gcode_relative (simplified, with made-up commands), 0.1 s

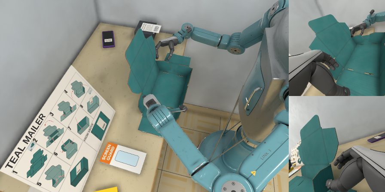R 550 -199 847, -5 94 -34, 99 9 10, 43, tips 15 18 124, 21 76 125, 4 76 125. L 509 157 877, -12 -33 -94, -73 67 -14, 64, tips 15 -8 124, 21 -86 125, 4 -86 125. Base. Camera 427 672 1630, 15 -60 -79, -97 -25 0

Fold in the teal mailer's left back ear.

T1 G91 G1 X-5.1 Y1.5 Z10.2 A-4.0 B-4.3 C3.4 S49.8
T2 G91 G1 X21.1 Y5.9 Z-4.8 A-1.7 B2.1 C6.4 S63.9
